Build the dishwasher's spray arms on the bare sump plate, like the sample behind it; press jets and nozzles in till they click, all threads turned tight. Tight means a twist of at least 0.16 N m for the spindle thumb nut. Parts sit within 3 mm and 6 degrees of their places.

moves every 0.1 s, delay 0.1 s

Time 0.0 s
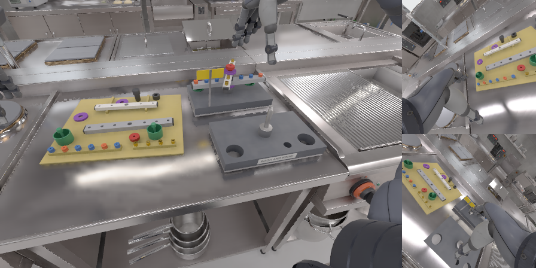C542 R528535357500600500455500590096t515488623i521606624m504606625r487607622l472604602e603532317 L404554333500600500545500410096t515512623i521394624m504394625r487393622l472396602e377544250 E473542

hold
B500500497
B501500490
B502500480
L501500501 B503500470
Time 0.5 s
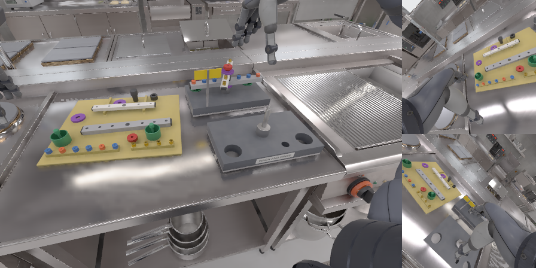C542 R528535357500600500455500590096t515488623i521606624m504606625r487607622l472604602e603532318 L404554333500600500545500411096t515512623i521394624m504394625r487393622l472396602e377544249 E473542

R502500501 B503500461
R502500500 L502500501 B504500452
R502500499 B505500445
B506500438
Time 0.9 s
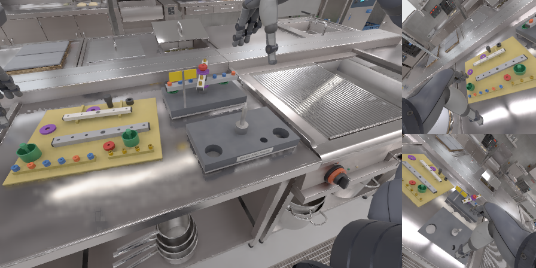C542 R529535357500600500455500590096t515488623i521606624m504606625r487607622l472604602e601532319 L404554333500600500545500410096t515512623i521394624m504394625r487393622l472396602e377544247 E473542

L501500501 B506500433
B506500428
B507499425
B507499422
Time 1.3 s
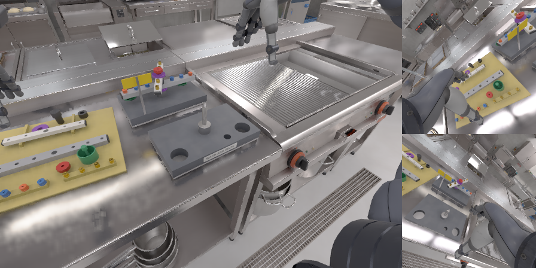C542 R529535357500600500455500590096t515488623i521606624m504606625r487607622l472604602e601533319 L404554333500600500545500410096t515512623i521394624m504394625r487393622l472396602e377544246 E473542

R501500500 B507499421
B507499422
B507499423
B507499426
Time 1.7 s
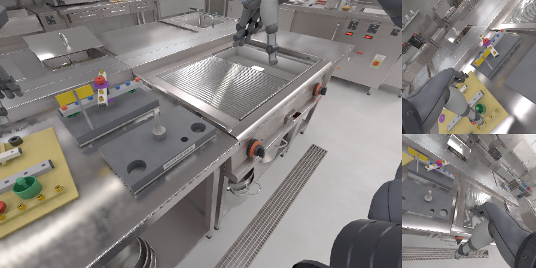C542 R529535357500600500455500589096t515488623i521606624m504606625r487607622l472604602e600533319 L404554333500600500545500410096t515512623i521394624m504394625r487393622l472396602e377544246 E473542

B506500430
B506500435
B505500441
R499499499 B505500448
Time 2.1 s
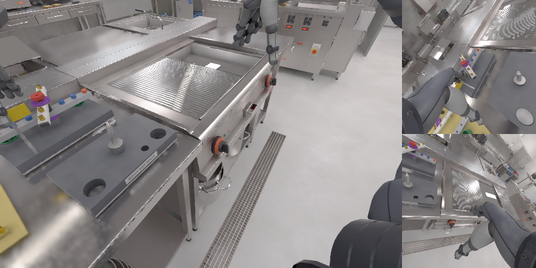C542 R529535357500600500455500590096t515488623i521606624m504606625r487607622l472604602e603533317 L404554333500600500545500411096t515512623i521394624m504394625r487393622l472396602e377544250 E473542

L499500499 B504500456
B503500465
B502500474
R499500499 L499499498 B502500483
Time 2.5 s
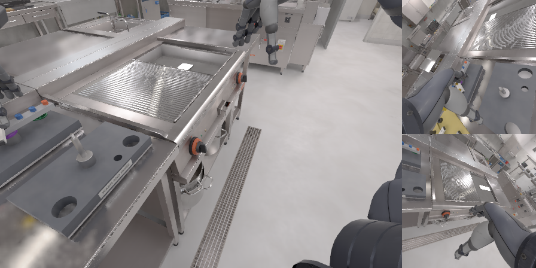C542 R529535357500600500455500590096t515488623i521606624m504606625r487607622l472604602e602533317 L404554333500600500545500411096t515512623i521394624m504394625r487393622l472396602e377544249 E473542

R498500499 L498500498
L498500499
hold
hold
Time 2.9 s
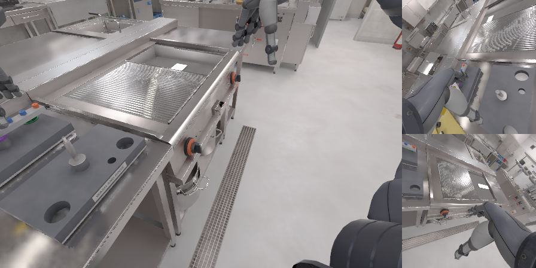C542 R528535357500600500455500590096t515488623i521606624m504606625r487607622l472604602e603533317 L404554332500600500545500411096t515512623i521394624m504394625r487393622l472396602e377544250 E473542

hold
hold
E506500
E525499
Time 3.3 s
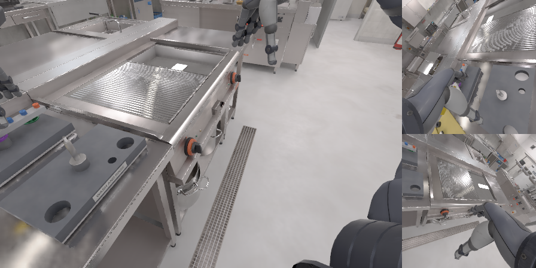C542 R529535357500600500456500590096t515488623i521606624m504606625r487607622l472604602e603533316 L404554333500600500544500410096t515512623i521394624m504394625r487393622l472396602e377544250 E474542

E555498
E588497
E616495
E636495
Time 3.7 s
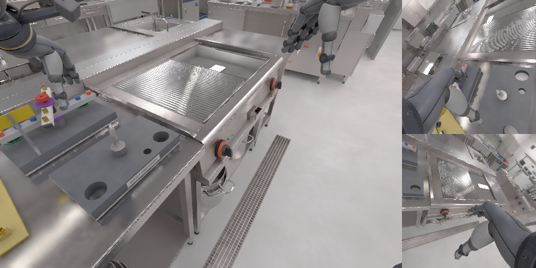C541 R568535341500600500487500599096t515488623i521606624m504606625r487607622l472604602e626533279 L443554358500600500513500401096t515512623i521394624m504394625r487393622l472396602e390544288 E492541

E645494
E642495
E627495
E602496
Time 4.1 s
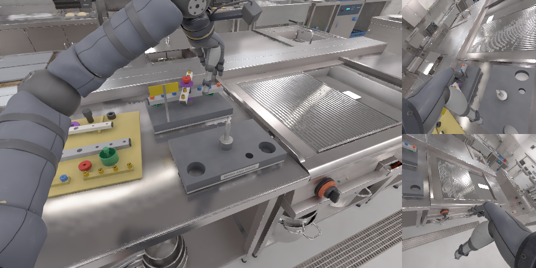C540 R617535288500600500541500591096t515488623i521606624m504606625r487607622l472604602e634533205 L519555369500600500459500409096t515512623i521394624m504394625r487393622l472396602e438545337 E524540

E569497
hold
hold
hold
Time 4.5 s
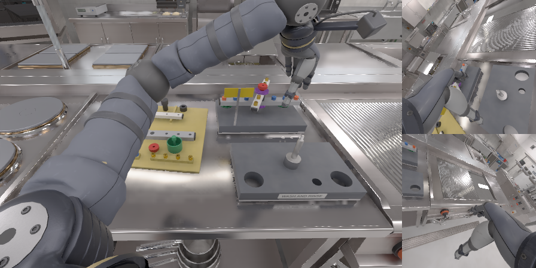C539 R629536251500600500566500575096t515488623i521606624m504606625r487607622l472604602e621533167 L560555357500600500434500425096t515512623i521394624m504394625r487393622l472396602e473545351 E541539

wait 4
Lm500501500
Li498500500m500515500r500508501l500501501
Li496500500m500547485r500538496l502520507
Li495500500m501555465r502563471l505552498
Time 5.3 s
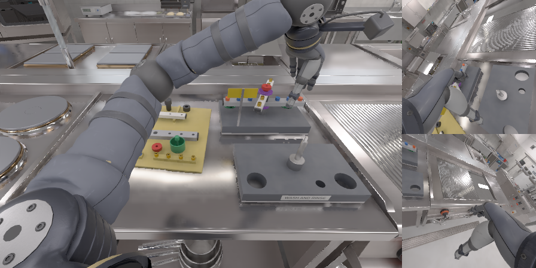C539 R629536250500600500566500575096t515488623i521606624m504606625r487607622l472604602e620534166 L561555357500600500434500425096t515512623i521394624m504398625r488395622l472396602e474545351 E541539

Lm502540454r502552451l507562471
Li498500500m502516465r502525452l505540452
Lr501504474
Ll500499483
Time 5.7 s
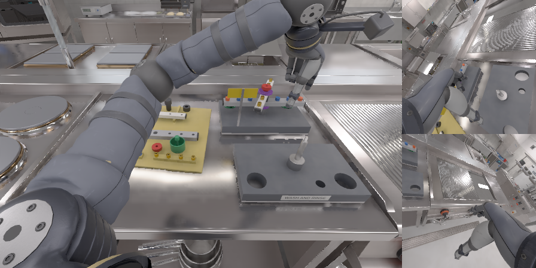C539 R629536250500600500566500575096t515488623i521606624m504606625r487607622l472604602e620534166 L561555357500600500434500425072t515512623i516395624m506455577r490460571l479463569e474545351 E541539

Ll501500497
L493500502t500492501i500508501r500500498l500500498
L480501505t500488501i500511501
L466507509500501500500t500487501i500512501r500500499
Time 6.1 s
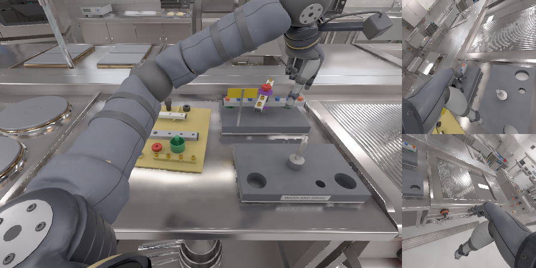C539 R629536250500600500566500575096t515488623i521606624m504606625r487607622l472604602e620534166 L559555357500600500434500425069t515510624i515397625m506456575r490460567l479462561e473545351 E541539

L456514512t500487500i500513500
L452519513500501500500t500487500i500514500
L452522513500502500500t500487500i500512500
L454523512t500488500i500513500
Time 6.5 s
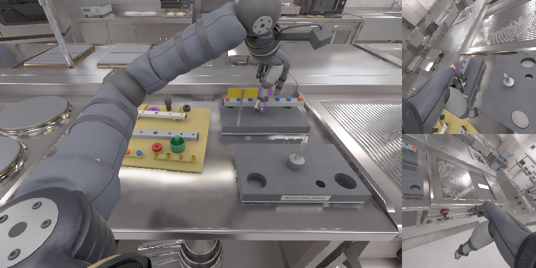C539 R630536250500600500566500575096t515488623i521606624m504606625r487607622l472604602e621534166 L539562362500600501432501426039t515491624i515417625m506456575r490460566l478461560e449553351 E541539

L454524512499501500500t500490500i500510500
L454525512499502500500t500492500i500505500e447506482
L454525512t500498500i500503500e447502477
L454525512500501501500t500498500
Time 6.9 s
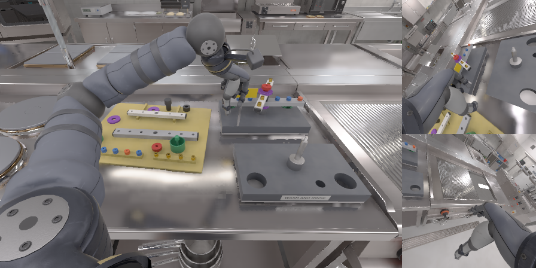C539 R630536250500600500566500575096t515488623i521606624m504606625r487607622l472604602e620533166 L521571367500600500431500428023t515480624i516428625m506456575r490460566l478461560e430556346 E541539

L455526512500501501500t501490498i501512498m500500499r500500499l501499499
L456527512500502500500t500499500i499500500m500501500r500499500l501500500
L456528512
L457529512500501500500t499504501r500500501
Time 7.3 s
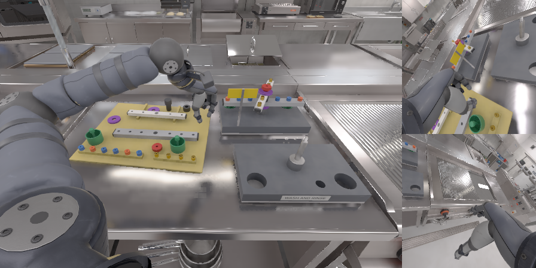C539 R630536250500600500566500575096t515488623i521606624m504606625r487607622l472604602e620534166 L501583373500600500429500429013t516473624i516434624m506456574r490460566l479461559e409555333 E541539

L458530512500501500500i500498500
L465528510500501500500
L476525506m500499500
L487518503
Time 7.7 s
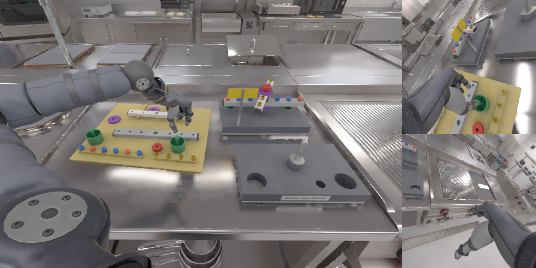C539 R630536250500600500566500575096t515488623i521606624m504606625r487607622l472604602e621534166 L483596378500600500428500431020t515478625i515429625m506457575r490460566l479461560e397549320 E541539

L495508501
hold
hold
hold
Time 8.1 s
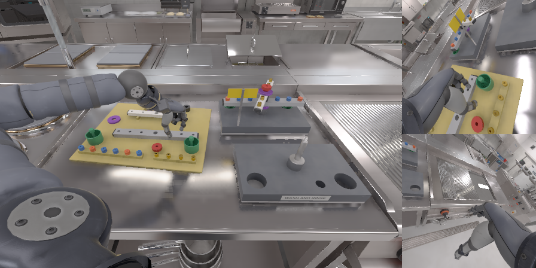C539 R630536250500600500566500575096t515488623i521606624m504606625r487607622l472604602e620534166 L480601379500600500428500431020t515478625i515429625m506456575r490460566l479461560e395548318 E541539

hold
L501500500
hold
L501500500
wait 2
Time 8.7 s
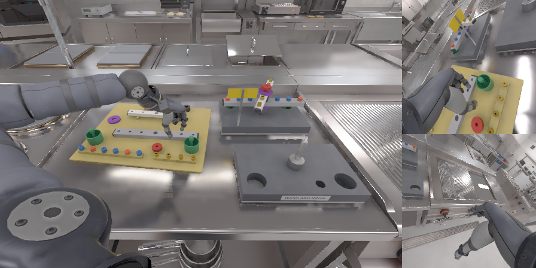C539 R629536250500600500566500575096t515488623i521606624m504606625r487607622l472604602e620534166 L480601379500600500428500431020t515478625i515429625m506456575r490460566l479461560e395548319 E541539

hold
L508496500500502500500
L516493499500505500500
L523494499500508500500
L527498499500510500500
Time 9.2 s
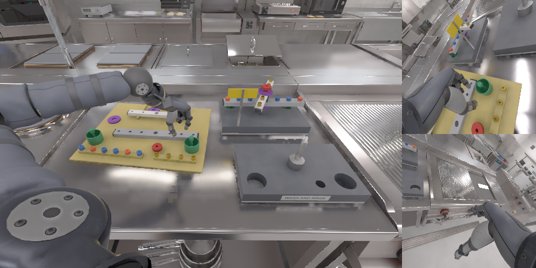C539 R630536250500600500566500575096t515488623i521606624m504606625r487607622l472604602e621534166 L485599378500600500424500435020t515478625i515429625m506456574r490460566l479461560e397550321 E541539

L522504499500507500500
L513508499
L505505499
hold
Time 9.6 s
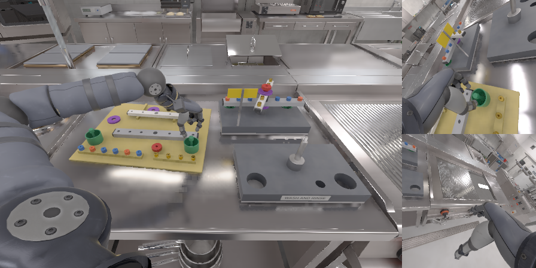C539 R629536250500600500566500575096t515488623i521606624m504606625r487607622l472604602e620534166 L493601378500600500419500441020t515478625i515429625m506456575r490460566l479461560e402553327 E541539

hold
hold
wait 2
L499500500
hold
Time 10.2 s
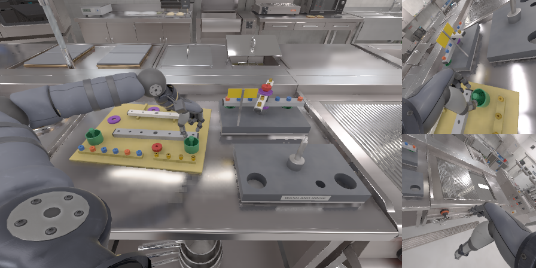C539 R630536250500600500566500575096t515488623i521606624m504606625r487607622l472604602e620534166 L493601378500600500419500441020t515478625i515429625m506456575r490460566l479461560e402553327 E541539

hold
hold
L500509501t500494500i500504500
L500516500
L500515500t500494500i500504500
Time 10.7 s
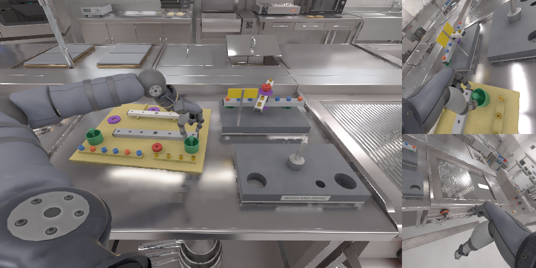C539 R630536250500600500566500575096t515488623i521606624m504606625r487607622l472604602e620534166 L493602378500600500419500441019t515476625i515429625m506456574r490460566l479461560e402553327 E541539

L500510500t500495500i500504500
L499505500t500495500i500504500
Lt500495500i500504500
L500500500t500495500i500504500
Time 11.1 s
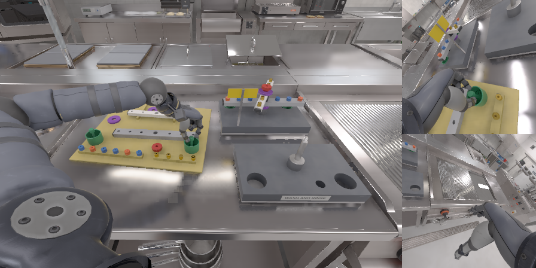C539 R630536250500600500566500575096t515488623i521606624m504606625r487607622l472604602e620534166 L493607378500600500419500441009t515469625i515435625m507456575r490460566l479461560e402554327 E541539

Lt500495500i500504500
Lt500499500i500505500
Lt500496498i500503499r500500499
Lt501491497i501506498m500500498r500500498l500499498
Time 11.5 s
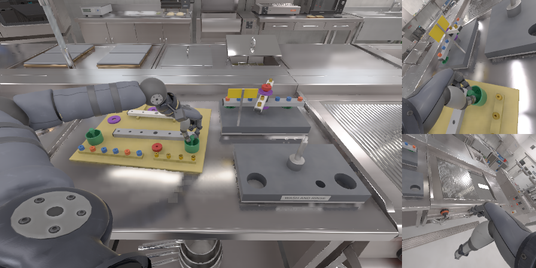C539 R630536250500600500566500575096t515488623i521606624m504606625r487607622l472604602e620534166 L493607378500600500419500441004t515466625i515438626m506456575r490460566l479461560e402554327 E541539

Lt502486495i502509496m500500497r500500497l500500497
L500497500t501488496i502510496m500500497r500500497l501500497
L501493499i502511497m500500497r500500497l501500497
L506485497m500500497r500500497
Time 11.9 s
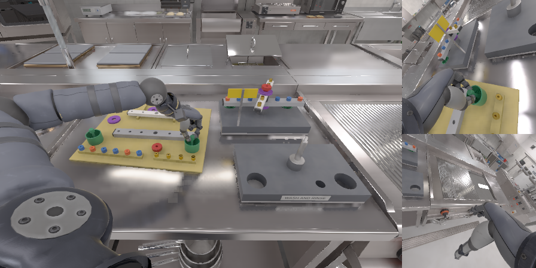C539 R630536250500600500566500575096t515488623i521606624m504606625r487607622l472604602e620534166 L493607378500600500419500441002t515464624i516438625m507456572r490460563l479461557e402554327 E541539

L513477495i501511497m500500497r500500497l500500498
L525472491m500500497r500500497l500500498
L535471487
L540471485m500500497r500499497l500499498e529507525
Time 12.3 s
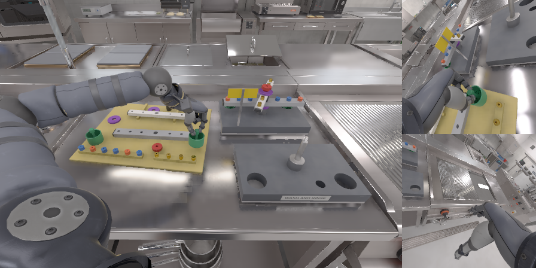C539 R630536250500600500566500575096t515488623i521606624m504606625r487607622l472604602e621534166 L499598376500600500419500441002t515464624i515438625m507456568r490460560l479461554e406555330 E541539

L541472484
L542473484m500500497l500499498
L542475484
L543477484m500499498r499499499l500499499
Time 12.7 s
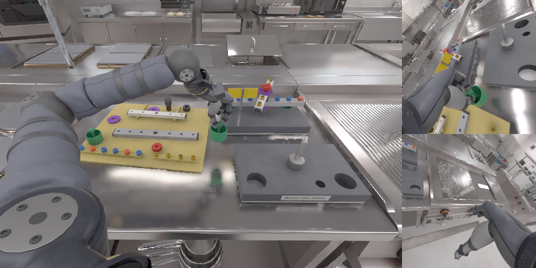C539 R629536250500600500566500575096t515488623i521606624m504606625r487607622l472604602e620534166 L517585369500600500419500441002t515464624i515438625m507456565r491459557l479460552e421558341 E541539

L543478484
L544478483
L544479483m500500499r500498499l500499500
L545481483e549489509
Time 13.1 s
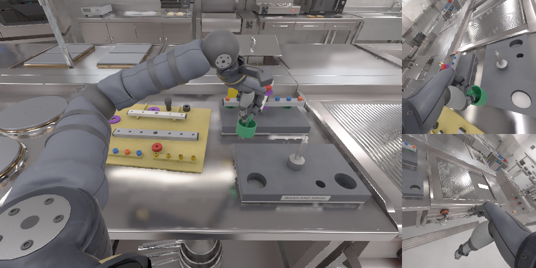C539 R629536250500600500566500575096t515488623i521606624m504606625r487607622l472604602e620534166 L536575361500600500419500441003t515464624i515438625m507455563r490458556l478459551e442557349 E541539

L545483483e549487506
Re499499499 L545485482e549488502
L546488482e550490498
L547490482e547489495
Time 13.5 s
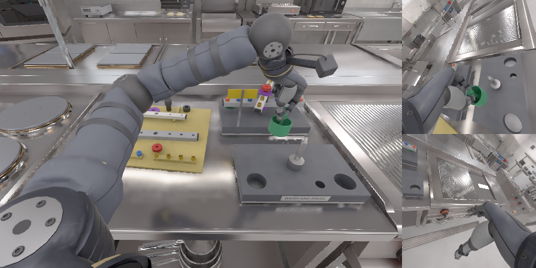C539 R630536250500600500566500575096t515488623i521606624m504606625r487607622l472604602e620533166 L556568354500600500419500441003t515464624i515438625m507455563r490457556l478458551e464553352 E541539

L548493482
L547498482
L547503482
L545511483
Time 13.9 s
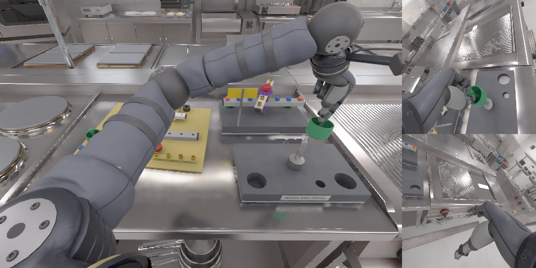C539 R629536250500600500566500575096t515488623i521606624m504606625r487607622l472604602e620533166 L577565346499600500419499441003t515464624i515438625m507455563r490457556l478458551e485548348 E541539

L542520484
L536530486
L529538489
L520545493e511518494
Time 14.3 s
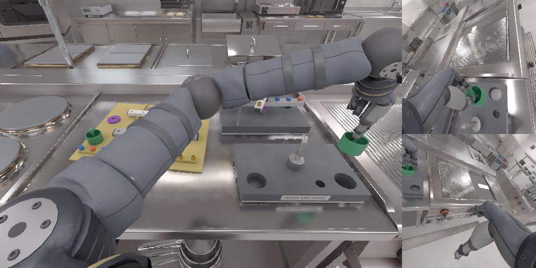C539 R629536250500600500566500575096t515488623i521606624m504606625r487607622l472604602e620533166 L596573339499600500419499441003t515464624i515438625m507455562r490457556l478458551e502551342 E541539

L511547496e505521497
L505539498e500520499
L501529499
L500515500
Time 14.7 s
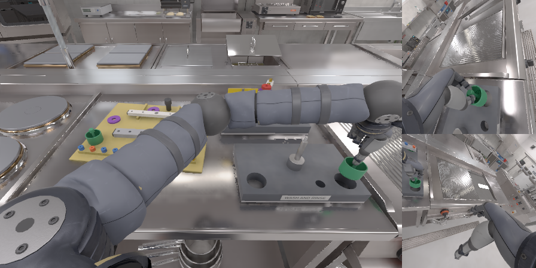C539 R629536250500600500566500575096t515488623i521606624m504606625r487607622l472604602e620533165 L603594336500600500419500441003t515464624i515438625m507455562r490457556l478458551e505561339 E541539

hold
hold
hold
hold
L498500498501500497500
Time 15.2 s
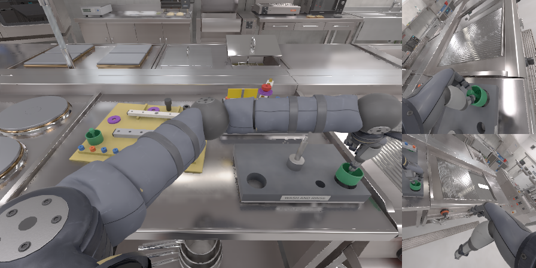C539 R629536250500600500566500575096t515488623i521606624m504606625r487607622l472604602e620533166 L603596336500600500419500441003t515464624i515438625m507455562r490457556l478458551e505562340 E541539

L496502495502500494500
L497505496t502490497i502512496
L499507499
L500510500500500499500
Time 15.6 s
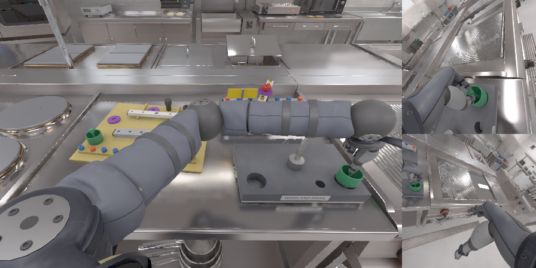C539 R630536250500600500566500575096t515488623i521606624m504606625r487607622l472604602e620533165 L602597335505600502419505441003t515464624i515438625m507455562r490457556l478458551e502564341 E541539

L500513500
L500515500
L499514500
L499511500
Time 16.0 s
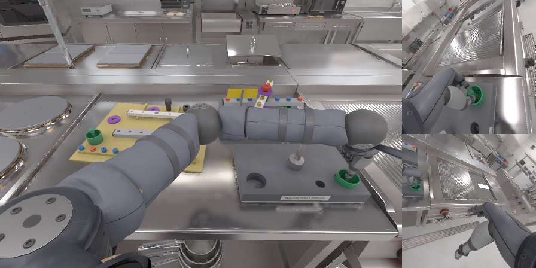C539 R629536250500600500566500575096t515488623i521606624m504606625r487607622l472604602e620533165 L602603335506600502420506441003t515464624i515439625m507455562r490457556l478458551e501567341 E541539

L500508500
L500504500
L500501500
L500500500
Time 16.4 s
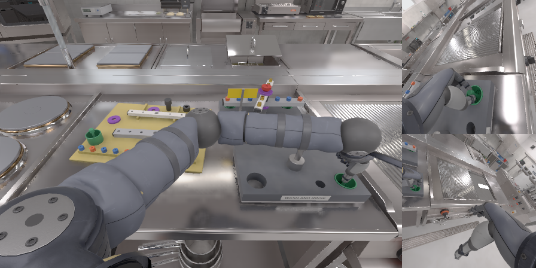C539 R629536250500600500566500575096t515488623i521606624m504606625r487607622l472604602e620533165 L602607335506600502419506441003t515464624i515439625m507455562r490457556l478458551e501569341 E541539

hold
Lt500492498i501508498
L500499500t500497499i500503499
Lt500501500i500499500
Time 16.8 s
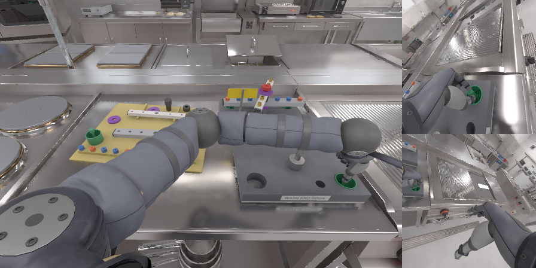C539 R629536250500600500566500575096t515488623i521606624m504606625r487607622l472604602e620533166 L602607335506600502419506441003t515465624i515439625m507455562r490457556l478458551e501569341 E541539

L500498500t500502500i500498500
L499496500t500503500i500497500
L499487500t501504500i500496500
L499477501t500513500i500489500m500501505r500502504l501502503
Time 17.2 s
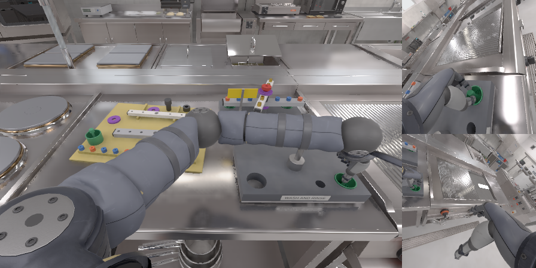C539 R629536250500600500566500575096t515488623i521606624m504606625r487607622l472604602e620533165 L602606335506600502419506441007t515467624i515436625m507455562r490457556l478458551e501569341 E541539

L497464502500498500500t500517500i500486500m500501506l500501503e503479502
L493454505500495501500i500490500m500500506r500502507l500501504e500474503
L486452511500494501500m499500506r500500504l500501502e495472505
L479455516500494501500m499501505r500500504l500500502e489476507
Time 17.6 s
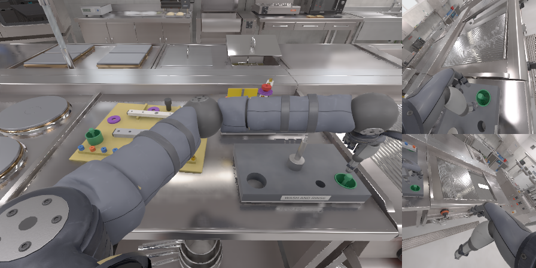C539 R629536250500600500566500575096t515488623i521606624m504606625r487607622l472604602e620533166 L600588337506600502422506437030t515484624i515422625m507456569r490459562l478459555e500557342 E541539

L473460521500494500500m500501504r500500502l501502503e482481509
L468467525500494500500r500500502
L464473528499493501500m500500501r500500502l501501503
L463477529499493501500
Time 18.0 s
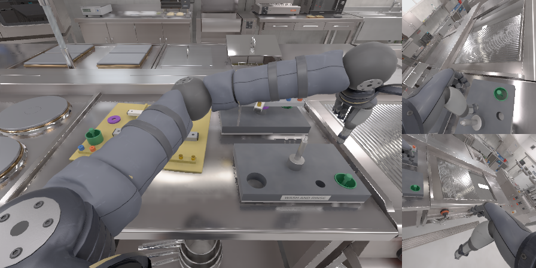C539 R630536250500600500566500575096t515488623i521606624m504606625r487607622l472604602e620533166 L589573345505600503428506431031t515485624i515422625m506457574r490459564l479461558e494552346 E541539

L461482530500493501500r500501501
L460486531500493501500e465495509
Re501502501 L459490532500493501500e465495507
L458493532500493501500
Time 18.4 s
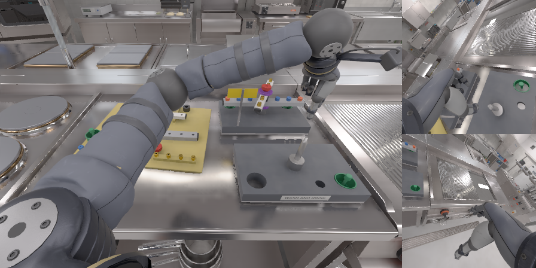C539 R629536250500600500566500575096t515488623i521606624m504606625r487607622l472604602e620533165 L572565359504600502436504423031t515485624i515422625m506457574r490460566l479461559e480549350 E541539

L458496532499493501500
L459497532499492500500
L459500532500492501500
L458501532500493501500
